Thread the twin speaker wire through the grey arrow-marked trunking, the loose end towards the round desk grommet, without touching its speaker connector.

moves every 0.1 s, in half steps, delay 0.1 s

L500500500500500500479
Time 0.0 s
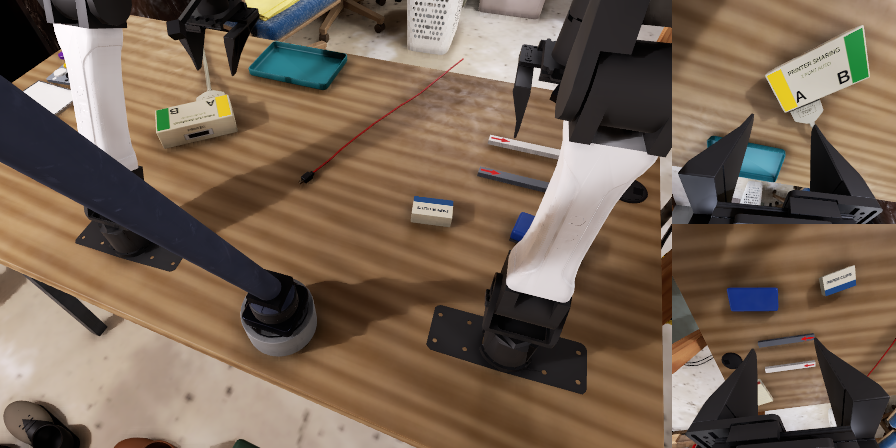C552 R565606365499600499406500533075 L433616436500600498406500533075

L512502493500502500500
L534508480500506500500
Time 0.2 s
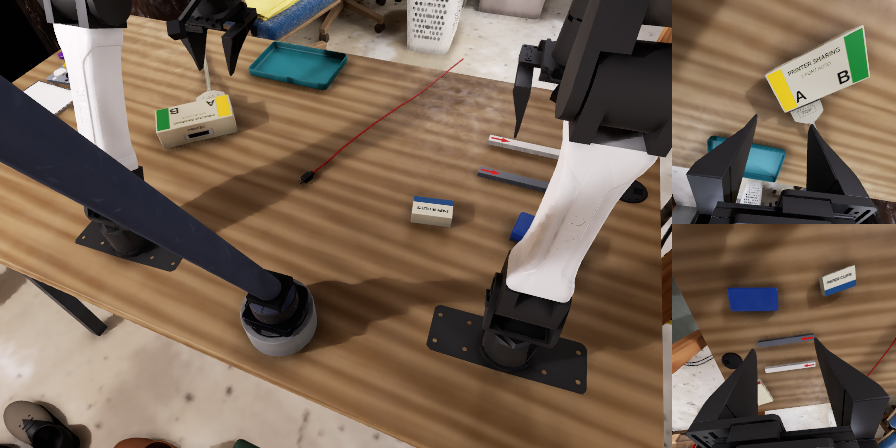C552 R565606365499600499406500533075 L434616436500600499406500533056

L560516466500510500500
L584522454500514500500
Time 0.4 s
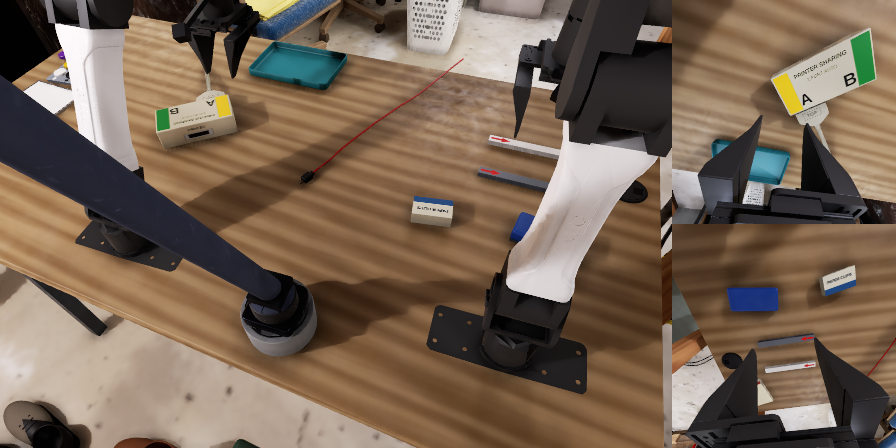C552 R565606365499600499405500533075 L440618432500600498407501536054

L598524447502518501500
L603522444502518499500
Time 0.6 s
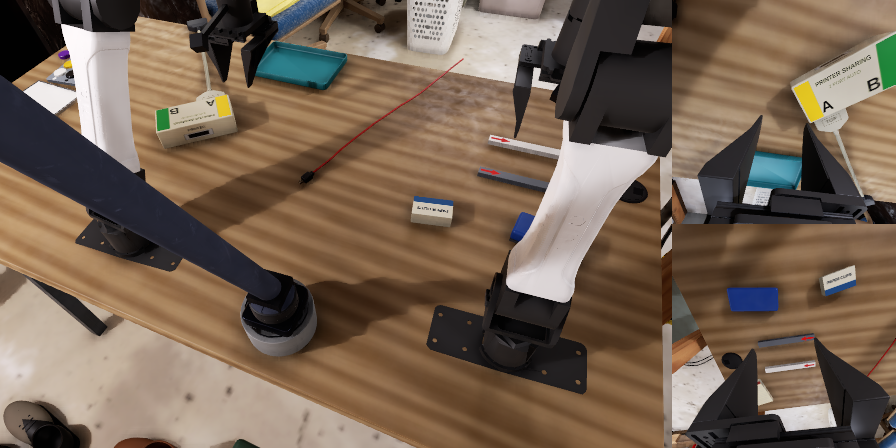C552 R565606365499600499406500533075 L447620428500600498409501540054

L605522445502518499500
L601528444500516500500
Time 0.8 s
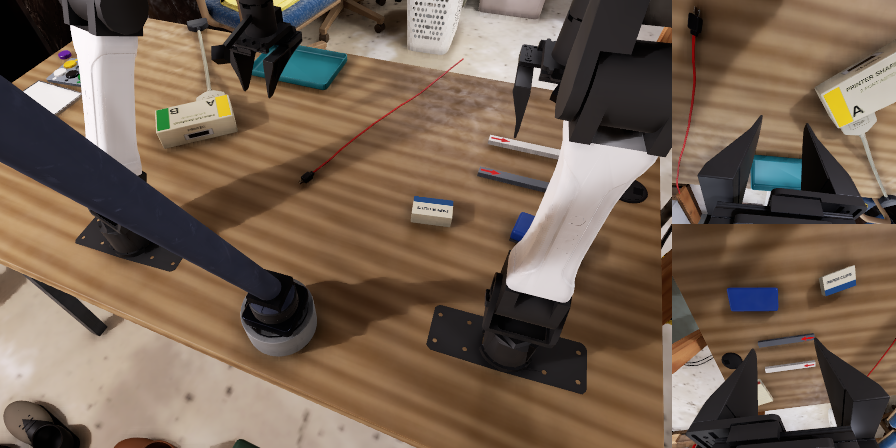C552 R565606365499600499406500533075 L457622423500600499411501546054

L604536442498516501500
L606540443499516502500
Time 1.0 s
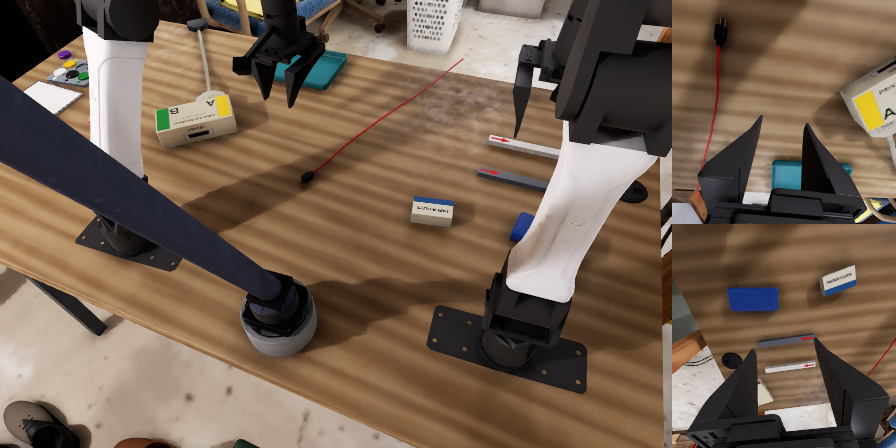C552 R565606365499600499406500533075 L470626416500600498415501552054

L600540449500514500500
L589542453500512500500
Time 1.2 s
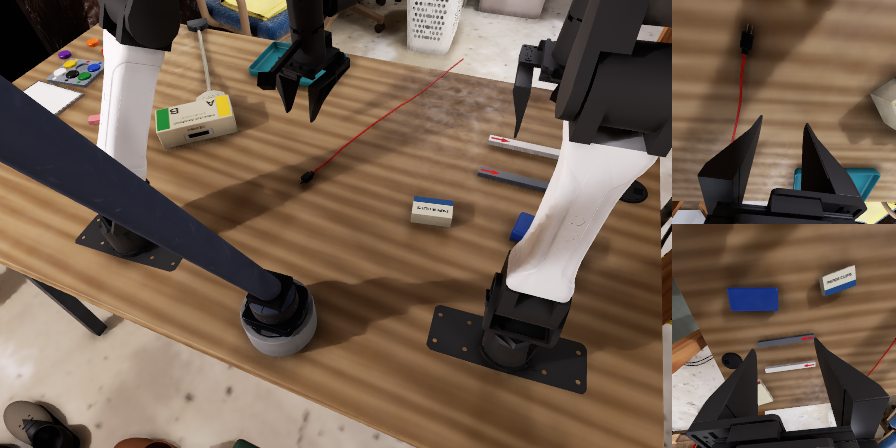C552 R565606365499600499406500533075 L479629411500600498418501557054

L570538460500508500500
L548534473500504500500
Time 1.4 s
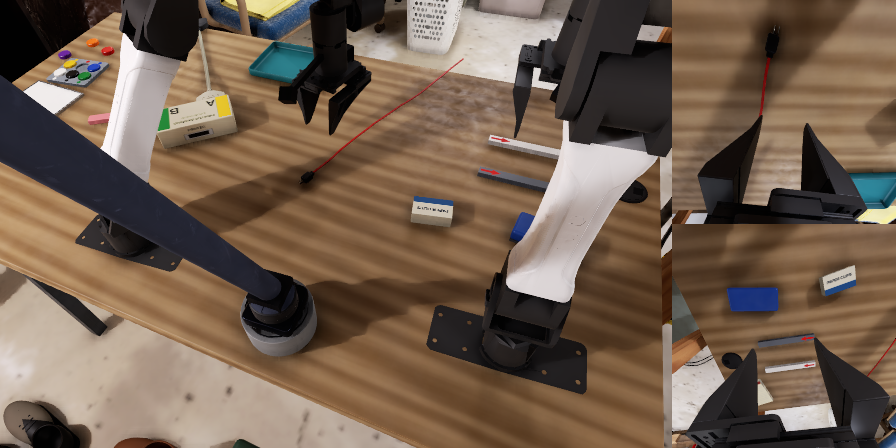C552 R565606365499600499406500533075 L487633407500600498419501559054

L529522485
L516512494
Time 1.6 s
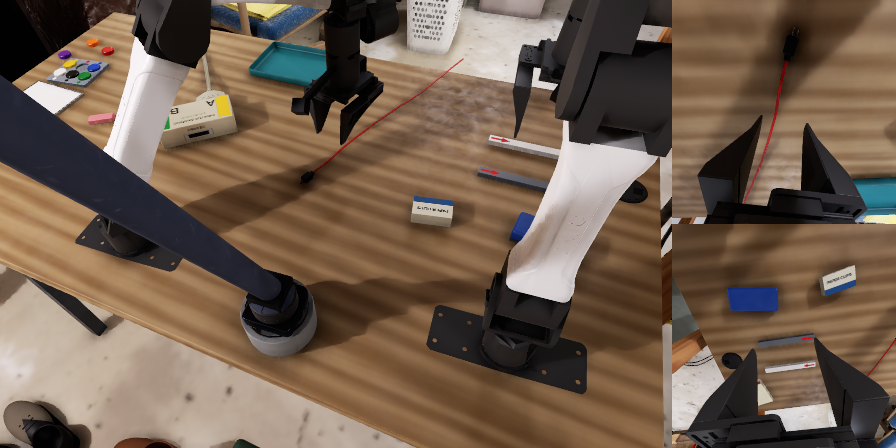C552 R565606365499600499406500533075 L489635405500600498420501560054

hold
hold
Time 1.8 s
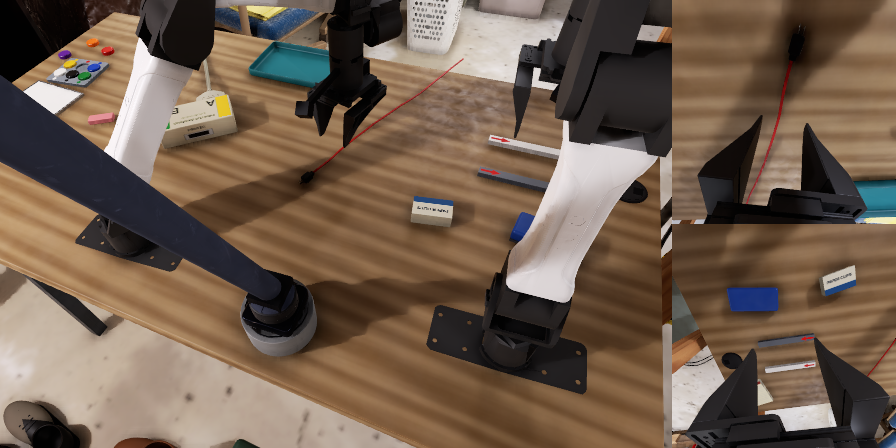C552 R565606365499600499406500533075 L490636404499600498420501560054

L504508501501500498468
L509524498
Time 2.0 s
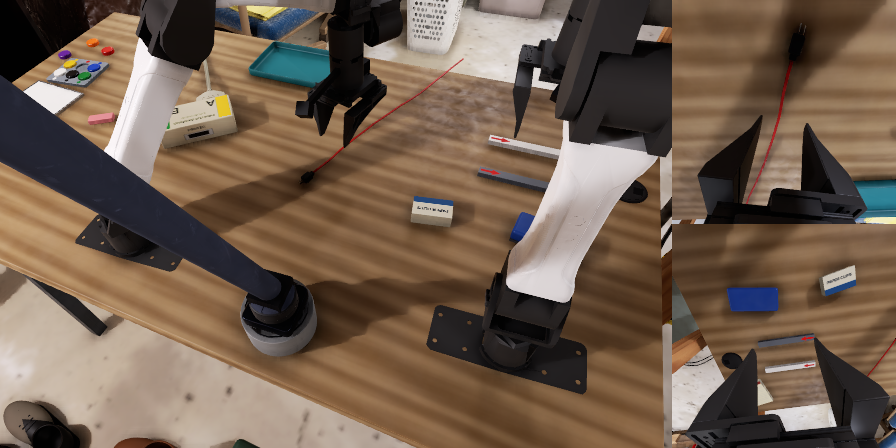C552 R565606365499600499405500533075 L490636405500600498420501560048

L510540494500498500500
L507544496
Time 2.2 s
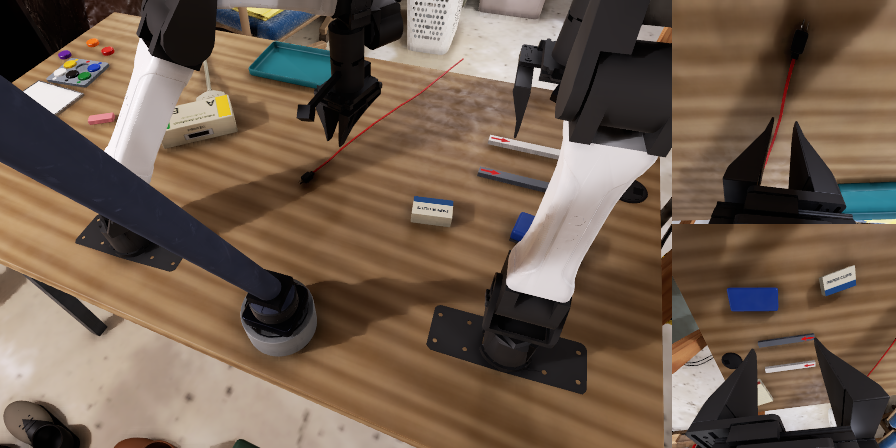C552 R565606365499600499406500533075 L491639404500600499420501560022

L505540495
L503528497
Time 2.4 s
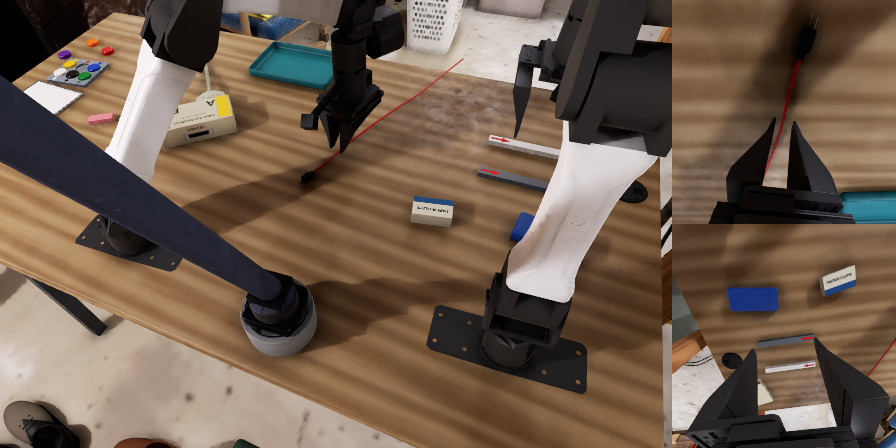C552 R565606365499600499406500533075 L492643404500600499420501559022

hold
hold
L501514498499500502497
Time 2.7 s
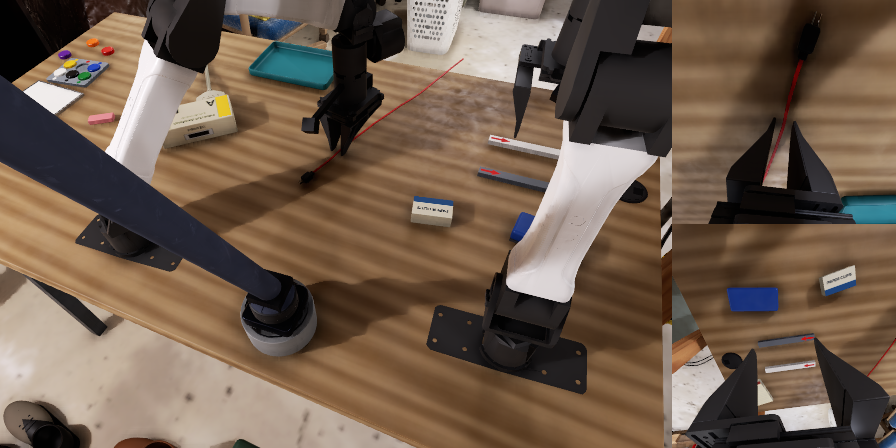C552 R565606365499600499406500533075 L492643404501600499420501559022

hold
L503514497500500500497
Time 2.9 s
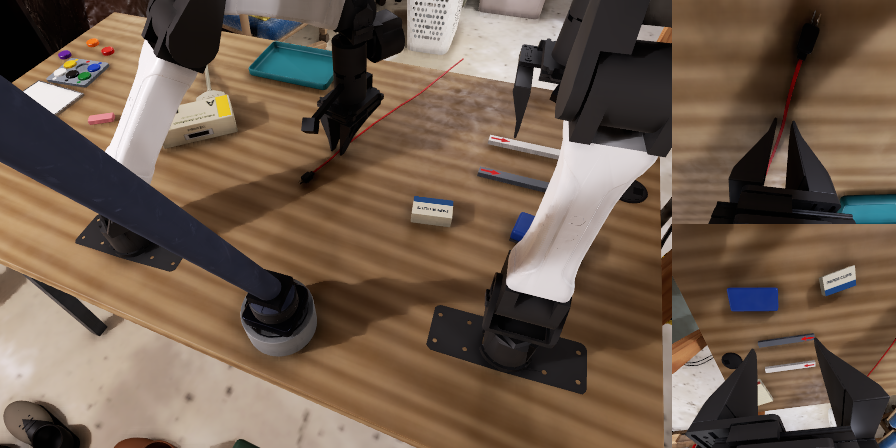C552 R565606365499600499406500533075 L491643404500600499420501559019

L503514497
L501514496498500501497
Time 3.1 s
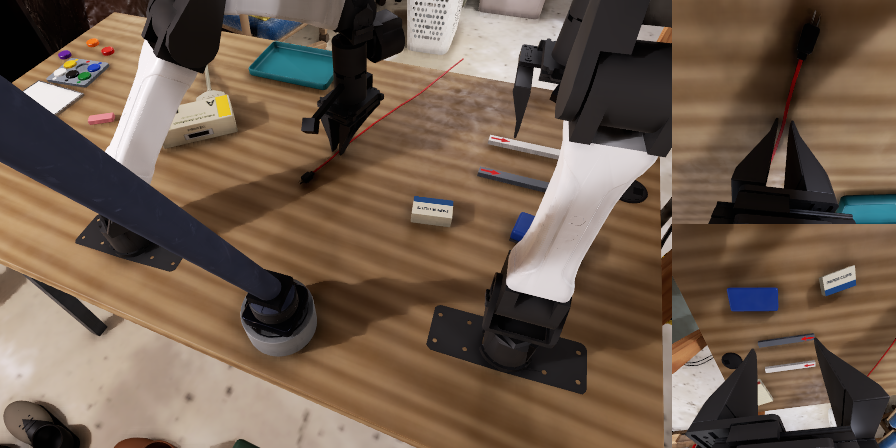C552 R565606365499600499406500533075 L492643404501600499420501559016

L501516496498500501500
L503514497499500502497
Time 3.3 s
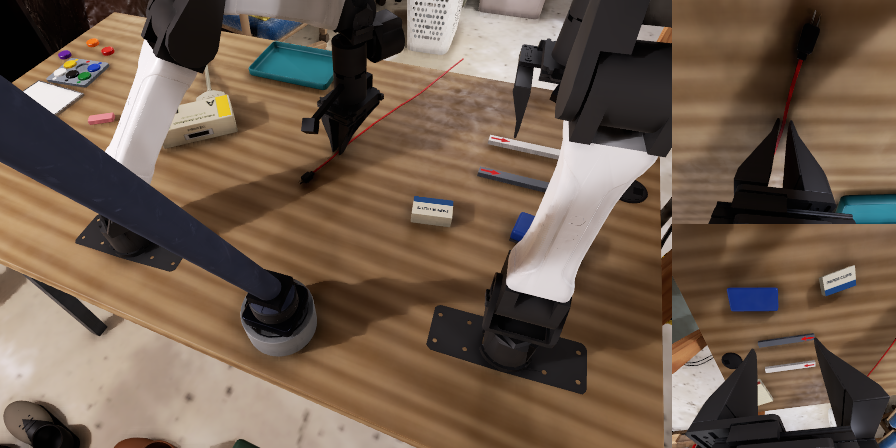C552 R565606365499600499406500533075 L491643404500600499420501559013

hold
L501514496498500501497
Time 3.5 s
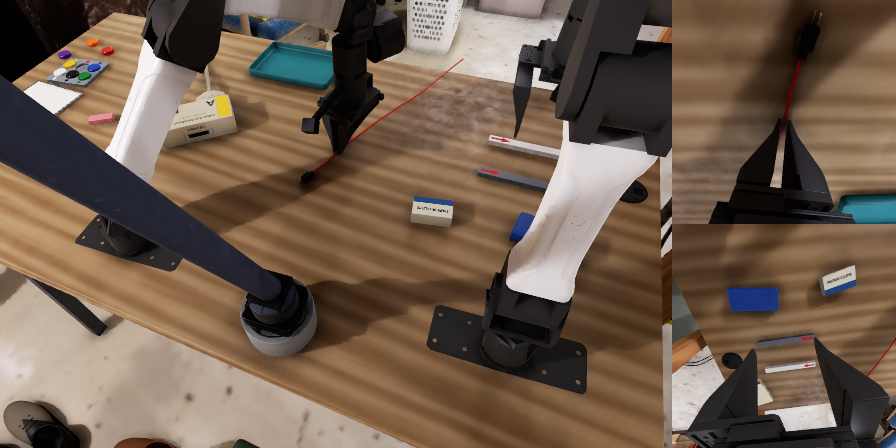C552 R565606365499600499406500533075 L491643404500600499420500559010

hold
L501512496499500502497
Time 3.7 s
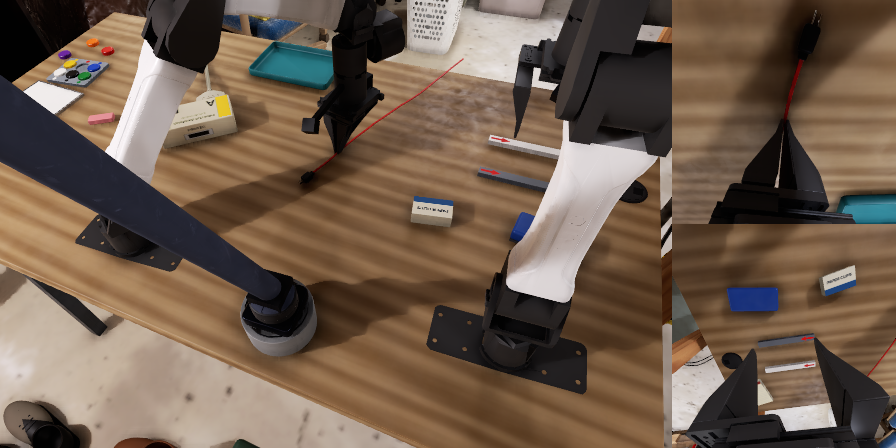C552 R565606365499600499406500533075 L492643404500600499420501559004

L493502486
L482492475
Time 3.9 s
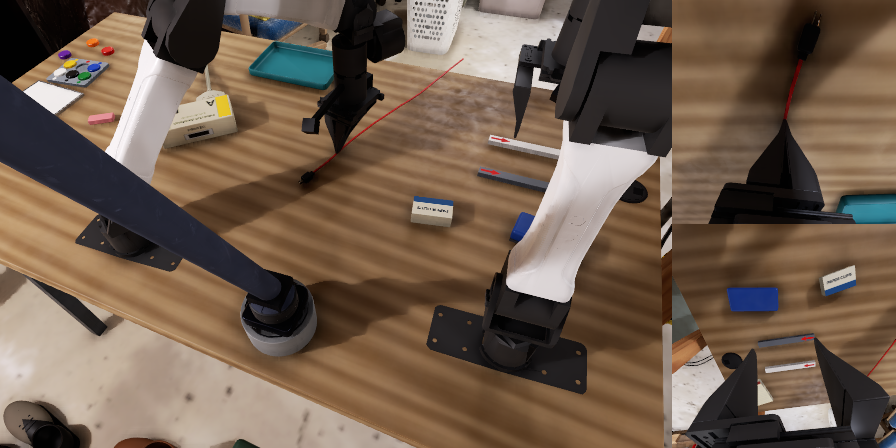C552 R565606365499600499406500533075 L491642404500600499419500559000

L464488454498500499500
L446488437
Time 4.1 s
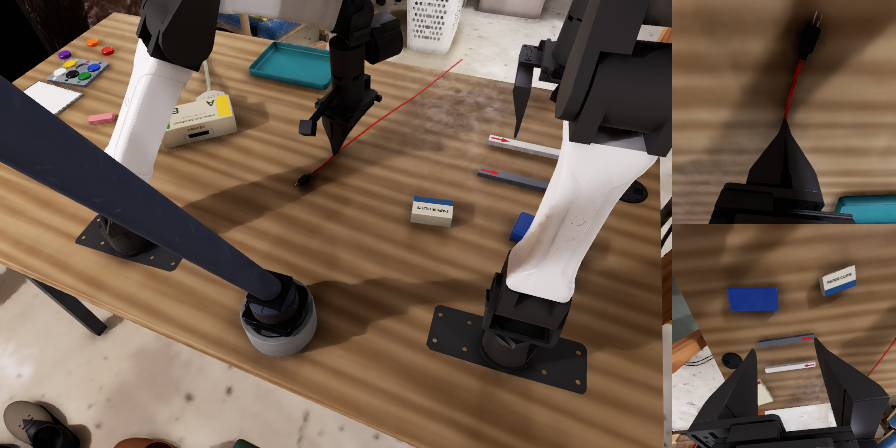C552 R565606365499600499406500533075 L490642401500600499419501559000

L437490426
L435494423
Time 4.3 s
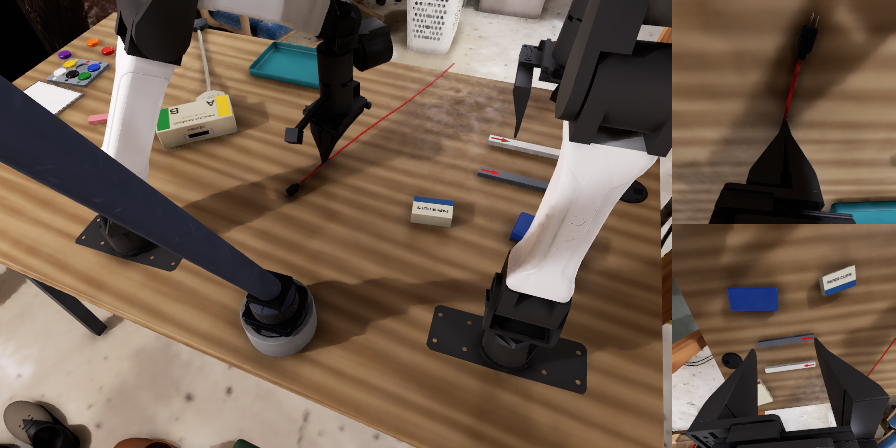C552 R565606365499600499406500533075 L482641393500600498420501560000

L434498421
L435502417
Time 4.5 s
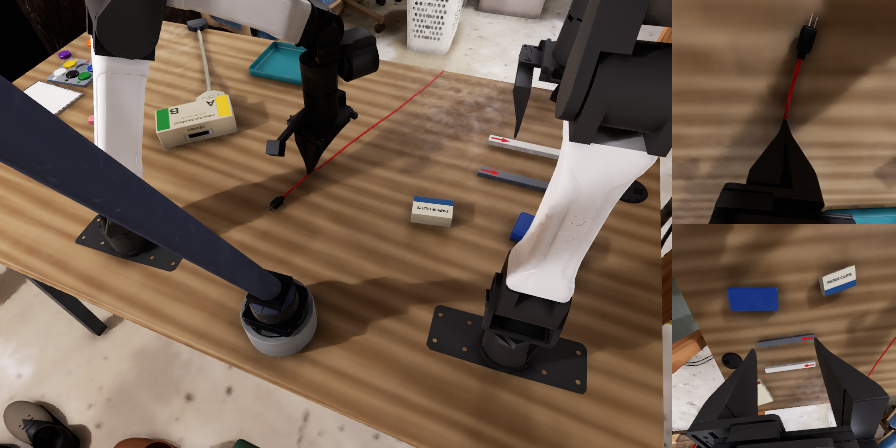C552 R565606365499600499406500533075 L478640387500600498420501560000

L435502415
L439502416
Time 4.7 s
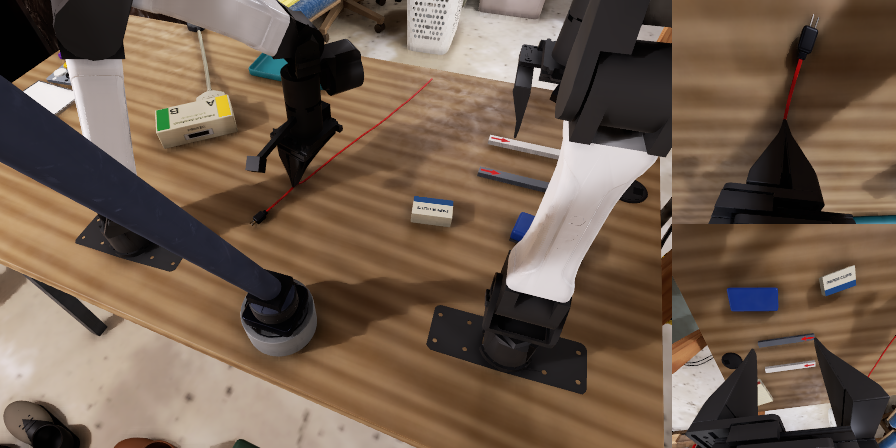C552 R565606365499600499406500533075 L470641377500600498420501560000

L442502419
L449502427
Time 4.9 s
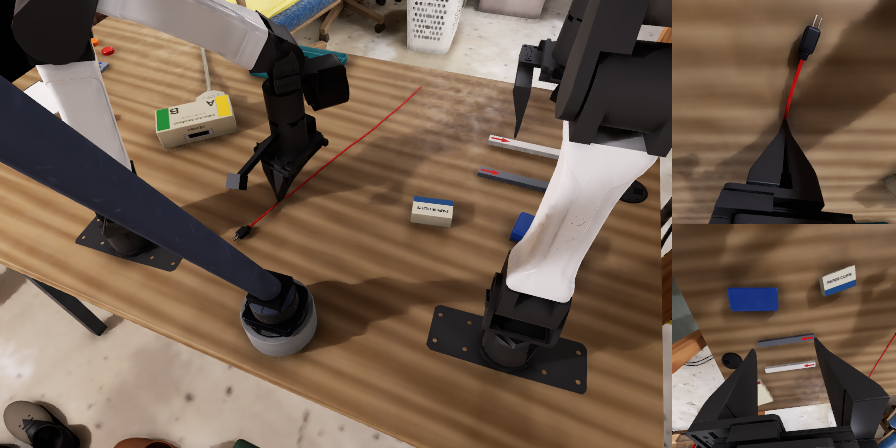C552 R565606365499600499406500533075 L465641371500600498420501560000

L457502441
L468502457
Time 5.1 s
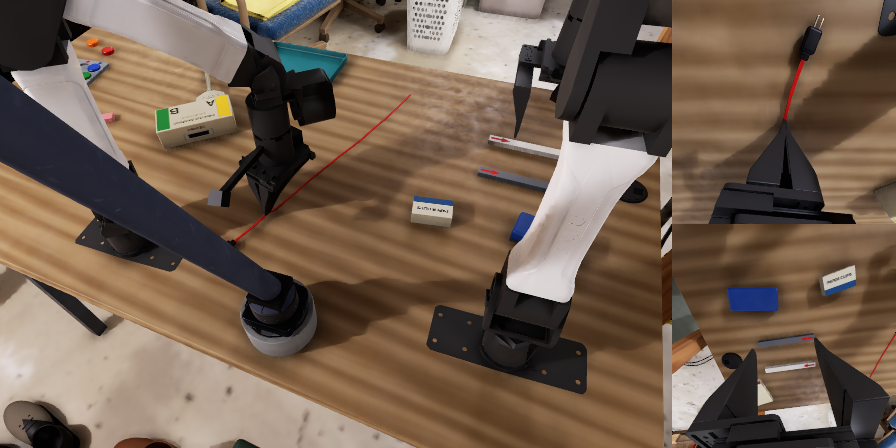C552 R565606365499600499406500533075 L460641364500600498420501559000

L481500477
L492500490
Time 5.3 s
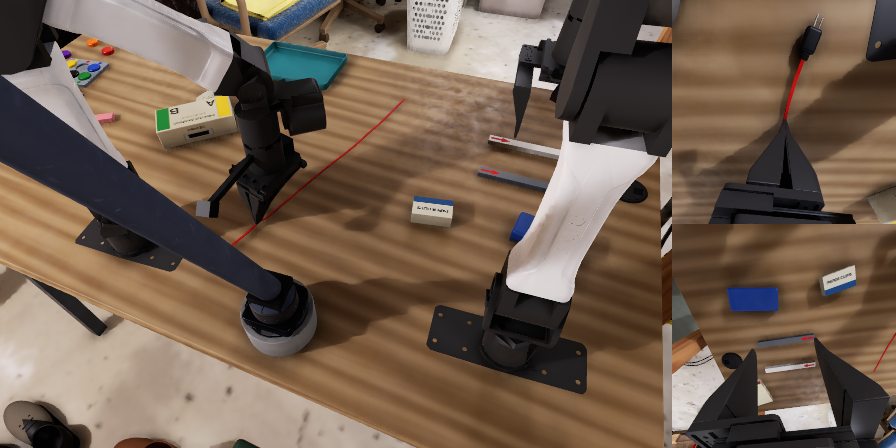C552 R565606365499600499406500533075 L458641361500600498420501559000

hold
hold
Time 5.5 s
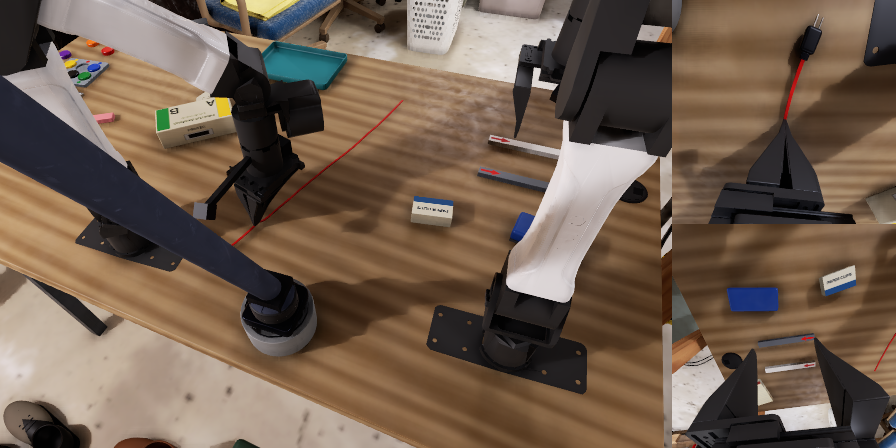C552 R565606365499600499406500533075 L458641360500600498420501559000

L499500498500500500524
hold
